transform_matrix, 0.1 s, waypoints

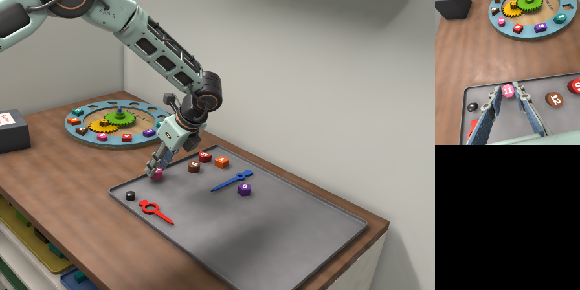R 595 -62 46, -1 50 -87, 100 2 0, 30. Base. Camera -129 -754 639, 72 51 -46, 61 -79 8
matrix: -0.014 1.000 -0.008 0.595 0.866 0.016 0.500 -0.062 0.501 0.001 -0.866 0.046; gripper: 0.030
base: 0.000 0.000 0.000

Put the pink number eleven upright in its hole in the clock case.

matrix: -0.023 1.000 -0.013 0.595 0.867 0.027 0.498 -0.062 0.499 0.000 -0.867 0.075; gripper: 0.001
base: 0.000 -0.001 0.000
